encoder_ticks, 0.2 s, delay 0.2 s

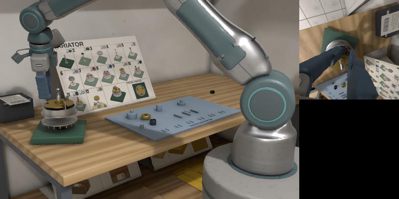R joints -28 39 75 -15 60 160, 657 267 146, 21 -14 -97, 79 -56 26, 19. Torso joints 107. Base. Camera -404 795 460, 71 -65 -28, -68 -74 1
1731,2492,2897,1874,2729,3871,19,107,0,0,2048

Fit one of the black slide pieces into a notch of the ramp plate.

1732,2496,2892,1875,2737,3868,11,107,0,0,2048
